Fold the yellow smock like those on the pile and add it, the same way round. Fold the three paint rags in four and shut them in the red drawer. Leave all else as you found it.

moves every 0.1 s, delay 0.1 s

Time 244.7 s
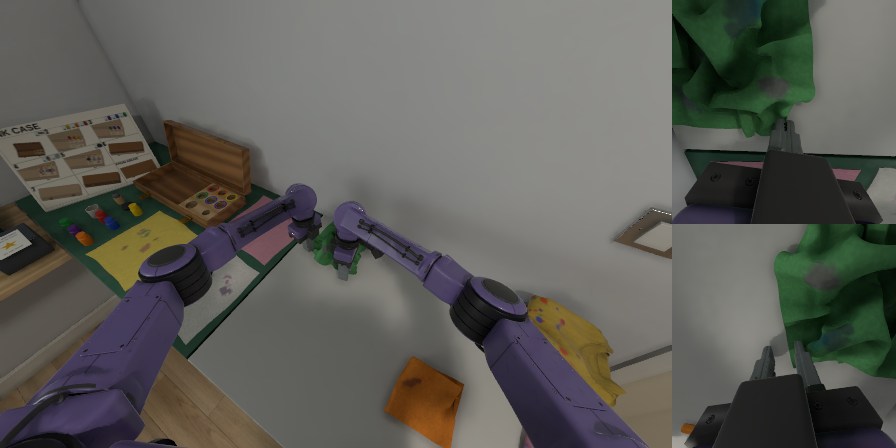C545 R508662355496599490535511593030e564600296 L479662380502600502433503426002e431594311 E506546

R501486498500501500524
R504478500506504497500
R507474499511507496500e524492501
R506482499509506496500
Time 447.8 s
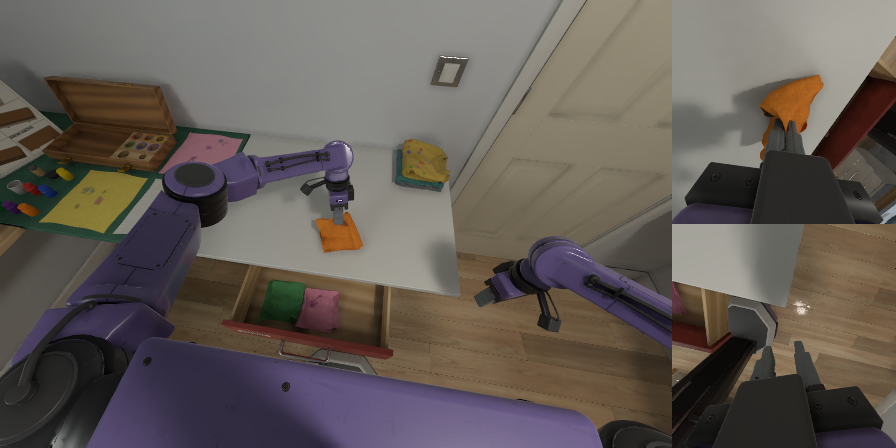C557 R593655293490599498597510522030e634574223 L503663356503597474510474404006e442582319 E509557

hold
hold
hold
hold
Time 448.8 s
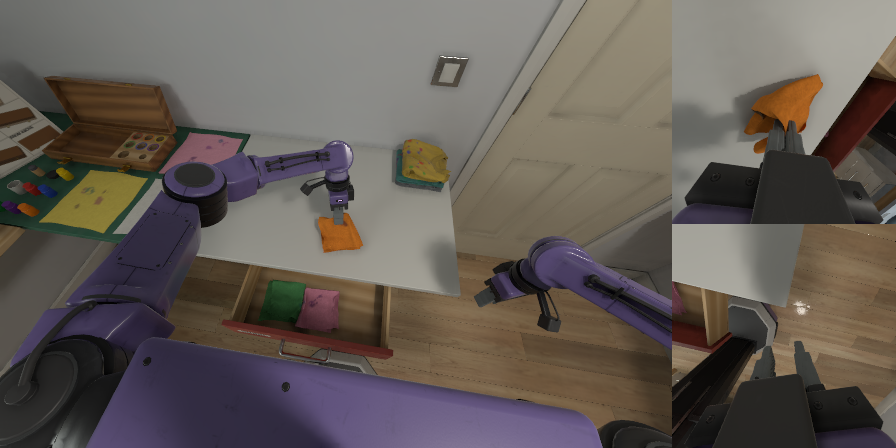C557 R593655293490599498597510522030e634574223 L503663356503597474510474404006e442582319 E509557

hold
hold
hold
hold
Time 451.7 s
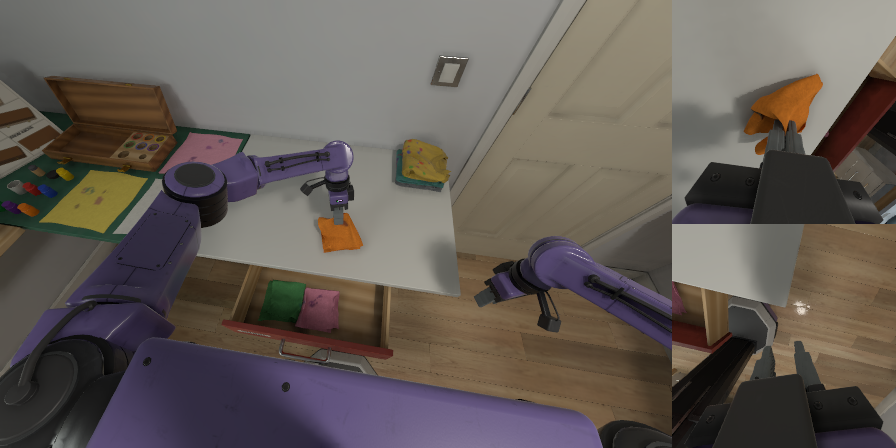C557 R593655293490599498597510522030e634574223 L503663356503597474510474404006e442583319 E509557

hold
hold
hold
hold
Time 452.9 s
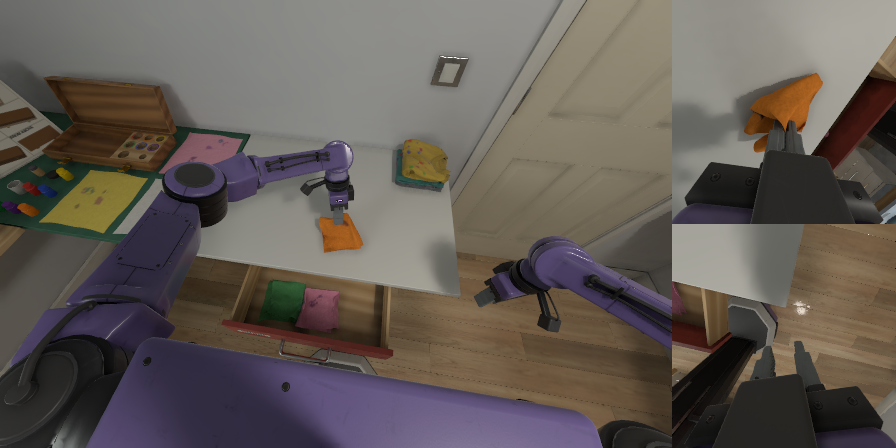C557 R593655293490599498597510522030e634574223 L503663356503597474510474404006e442582319 E509557

hold
hold
hold
hold
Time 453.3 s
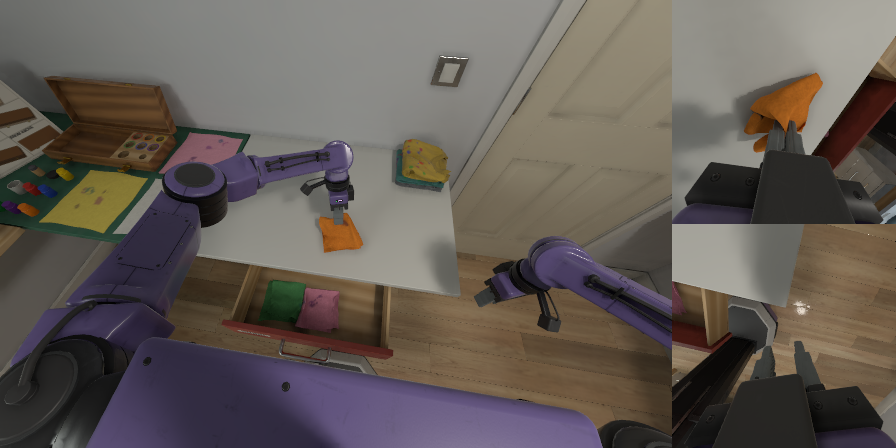C557 R593655293490599498597510522030e634574223 L503663356503597474510474404006e442582319 E509557

hold
hold
hold
hold
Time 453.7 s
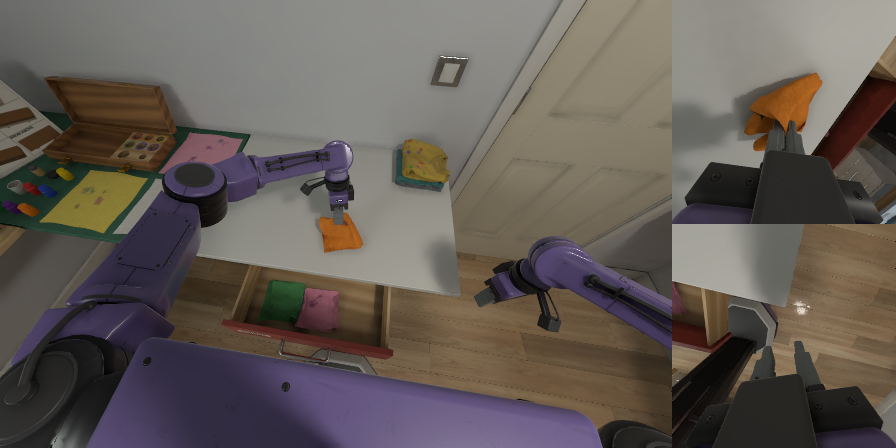C557 R593655293490599498597510522030e634574223 L503663356503597474510474404006e442583319 E509557

hold
hold
hold
hold
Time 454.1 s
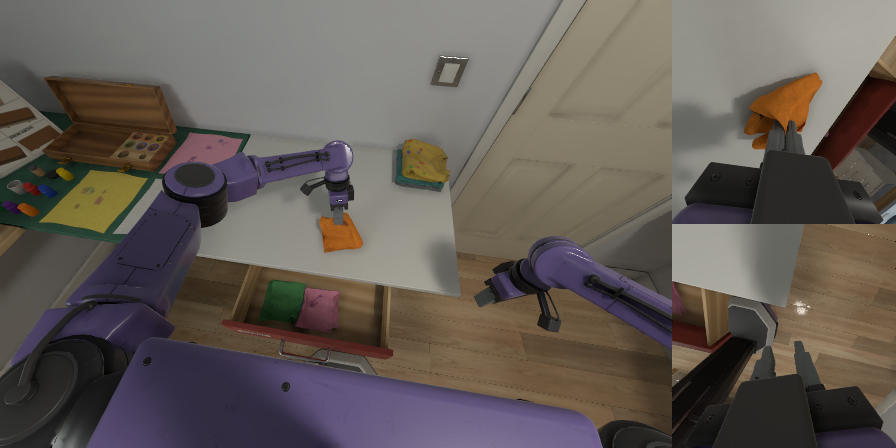C557 R593655293490599498597510522030e634574223 L503663356503597474510474404006e442583319 E509557

hold
hold
hold
hold
hold
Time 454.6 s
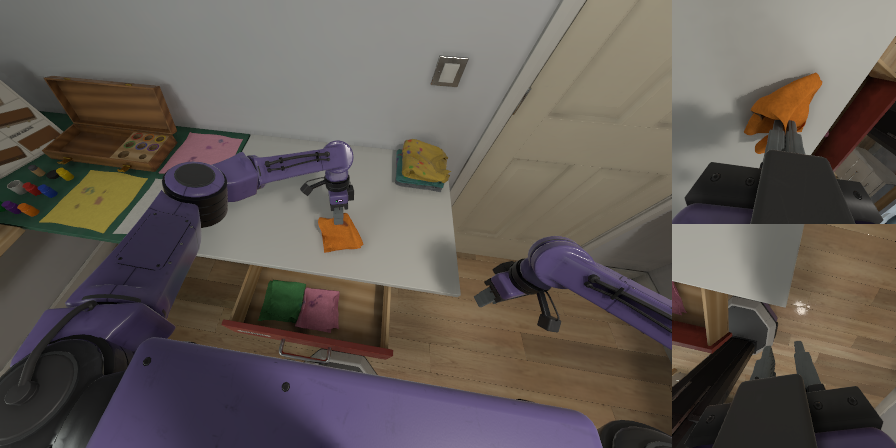C557 R593655293490599498597510522030e634574223 L503663356503597474510474404006e442583319 E509557

hold
hold
hold
hold
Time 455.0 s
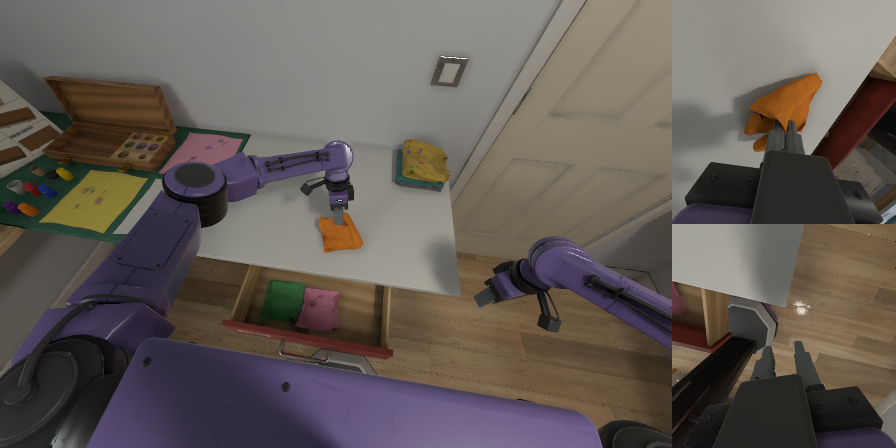C557 R593655293490599498597510522030e634574223 L503663356503597474510474404006e442583319 E509557

hold
hold
hold
hold
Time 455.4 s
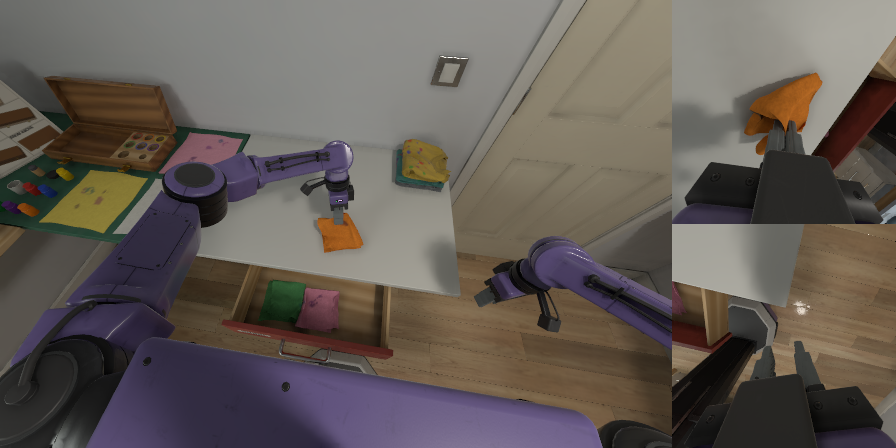C557 R593655293490599498597510522030e634574223 L503663356503597474510474404006e442582319 E509557

hold
hold
hold
hold
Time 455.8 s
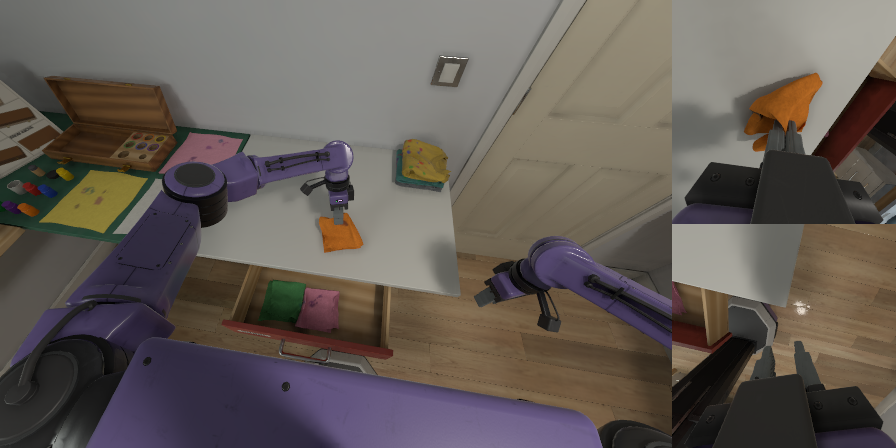C557 R593655293490599498597510522030e634574223 L503663356503597474510474404006e442583319 E509557

hold
hold
hold
hold
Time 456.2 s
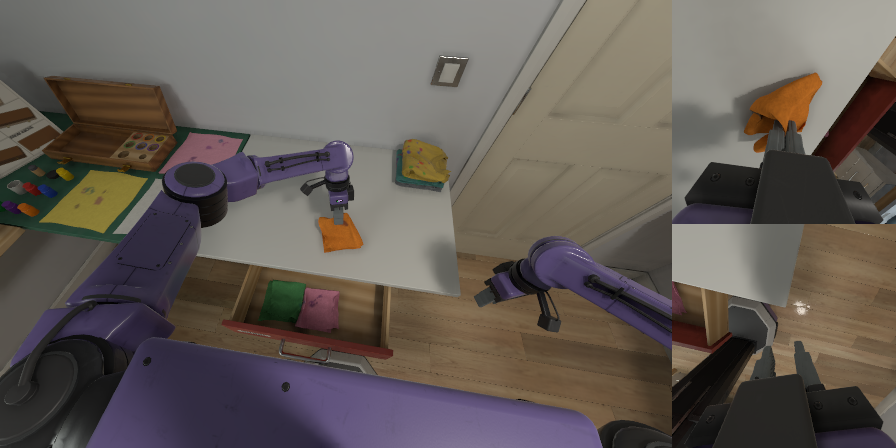C557 R593655293490599498597510522030e634574223 L503663356503597474510474404006e442582319 E509557

hold
hold
hold
hold
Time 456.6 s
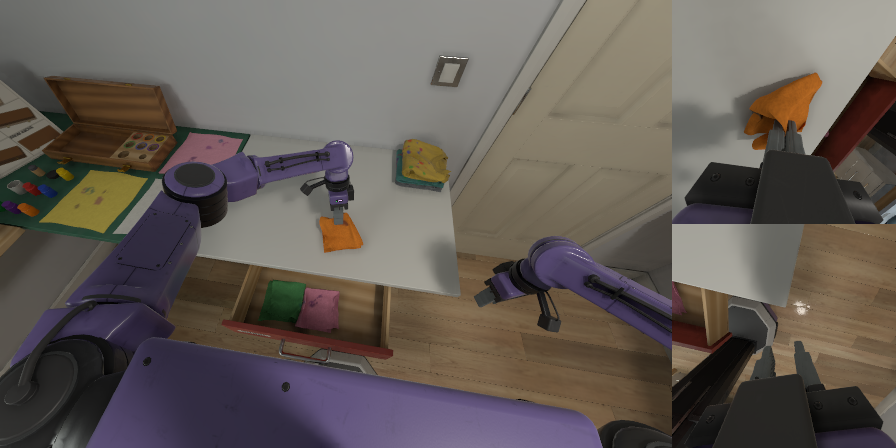C557 R593655293490599498597510522030e634574223 L503663356503597474510474404006e442583319 E509557

hold
hold
hold
hold
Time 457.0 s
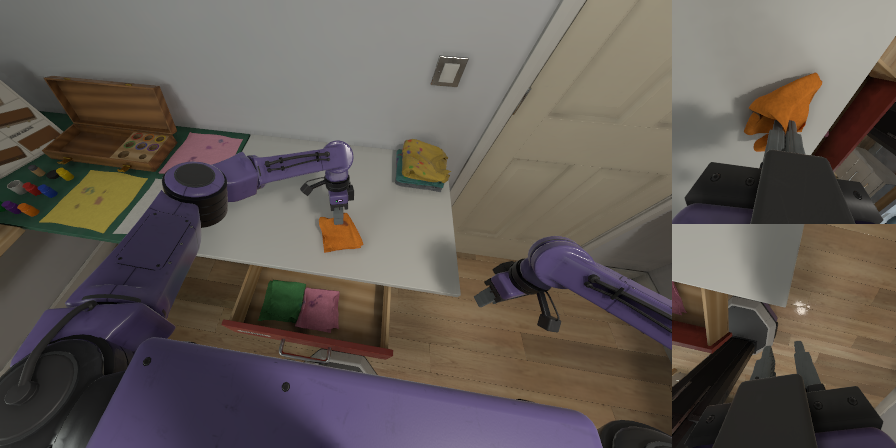C557 R593655293490599498597510522030e634574223 L503663356503597474510474404006e442582319 E509557

hold
hold
hold
hold
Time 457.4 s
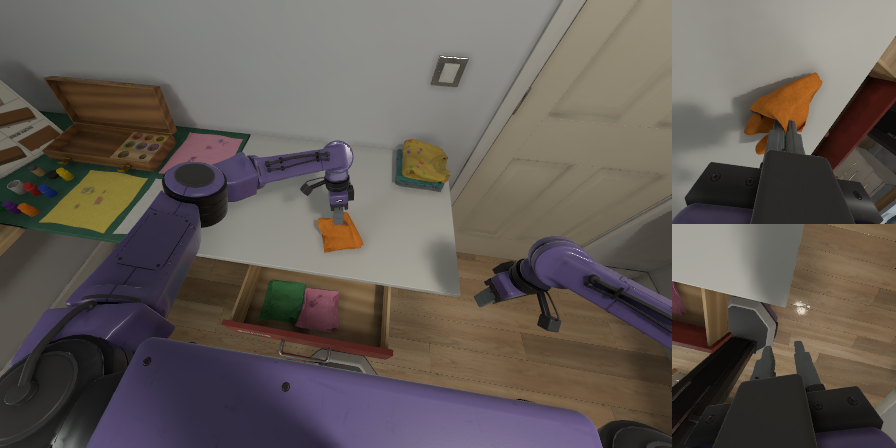C557 R593655293490599498597510522030e634574223 L503663356503597474510474404006e442582319 E509557

hold
hold
hold
hold
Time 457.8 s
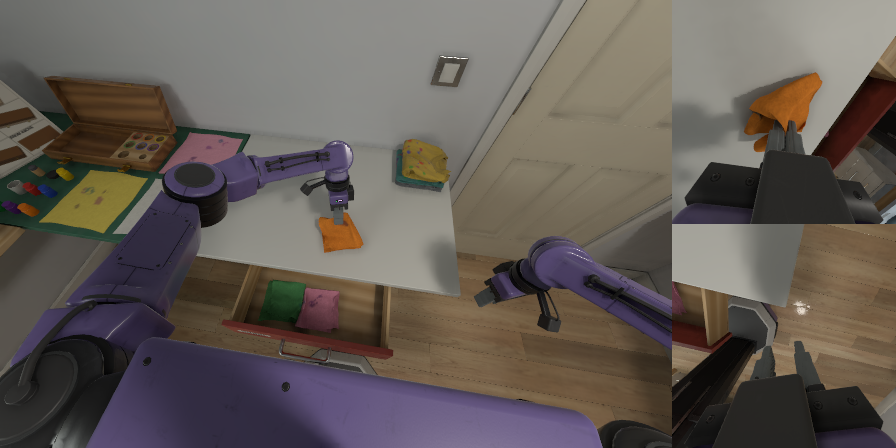C557 R593655293490599498597510522030e634574223 L503663356503597474510474404006e442583319 E509557

hold
hold
hold
hold
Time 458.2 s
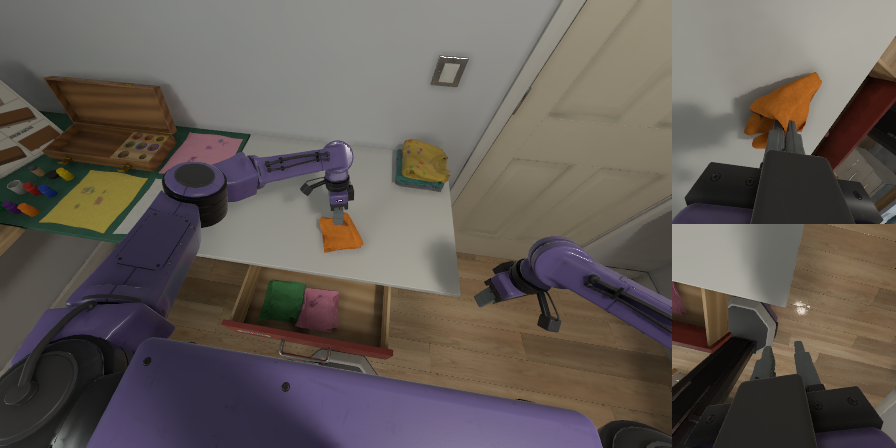C557 R593655293490599498597510522030e634574223 L503663356503597474510474404006e442583319 E509557

hold
hold
hold
hold
hold
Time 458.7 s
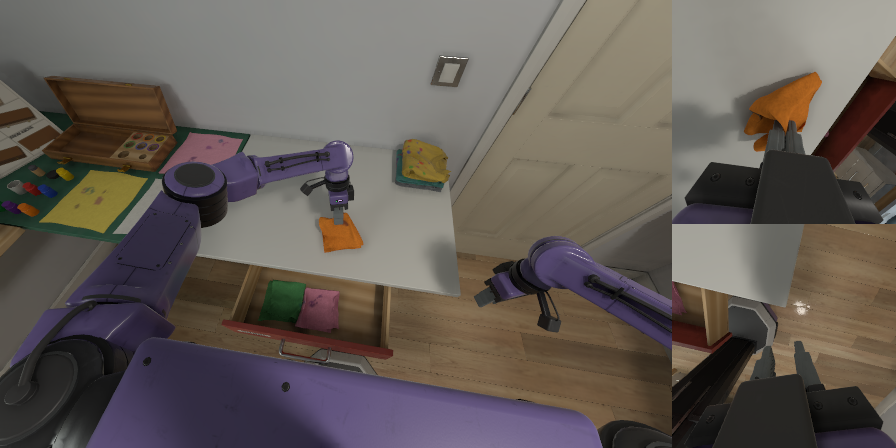C557 R593655293490599498597510522030e634574223 L503663356503597474510474404006e442583319 E509557

hold
hold
hold
hold
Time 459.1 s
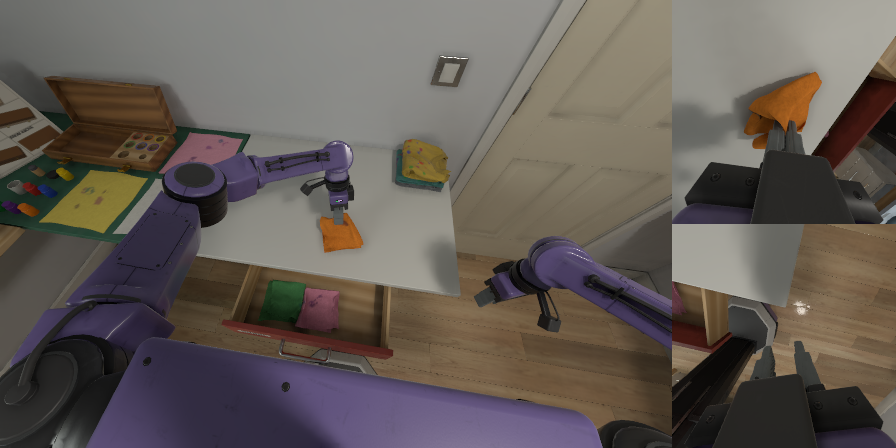C557 R593655293490599498597510522030e634574223 L503663356503597474510474404006e442583319 E509557

hold
hold
hold
hold
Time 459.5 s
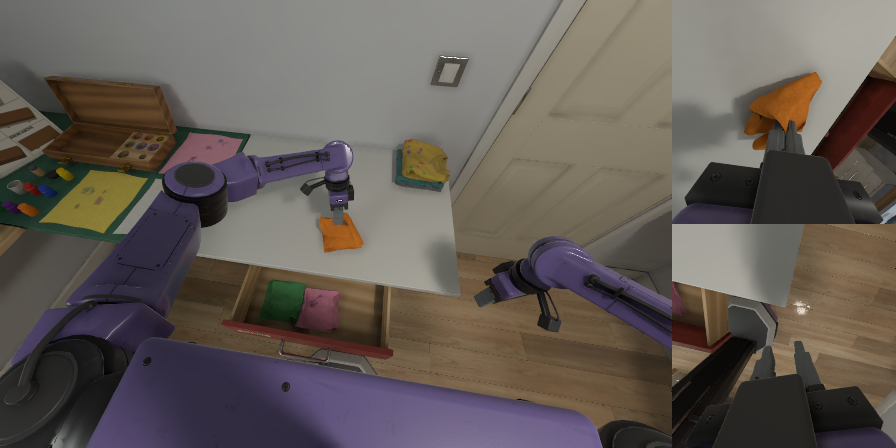C557 R593655293490599498597510522030e634574223 L503663356503597474510474404006e442583319 E509557

hold
hold
hold
L501500501501504500500
L503501503501508500500
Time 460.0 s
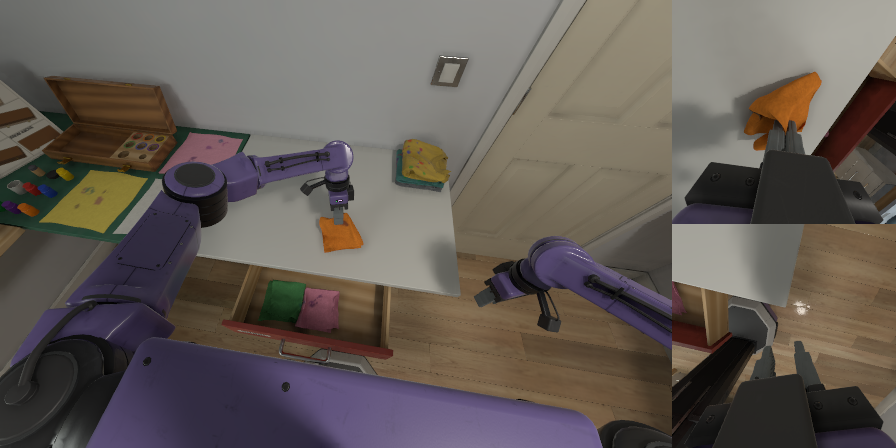C557 R593655293490599498597510522030e634574223 L503663356503597474510474404006e442583319 E509557

L504501504502511500500
L505502505502512500500
L505502505503513500500
L505502504503513500500
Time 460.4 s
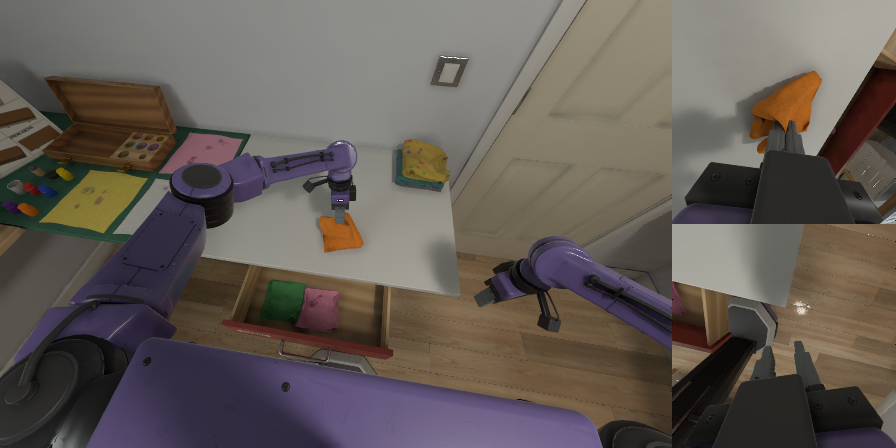C557 R593655293490599498597510522030e634574223 L504663358500597476498476403006e445583318 E509557

L505501504503513500500
L505501504503514500500
L506502504503515499500
L507502504503515499500e508506498
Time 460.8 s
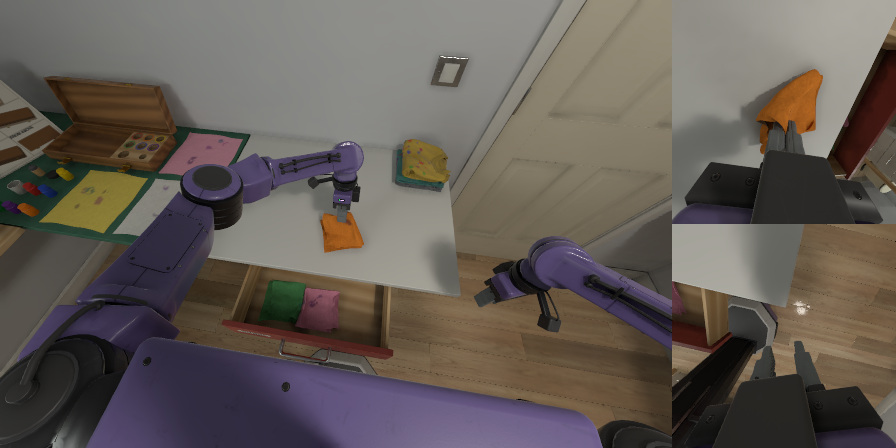C557 R593655293490599498597510522030e634574223 L506664359496598480482479404006e449583318 E509557

L507502504503515499500
L507502503503515499500
L508502503503516499500
L509502503503517499500
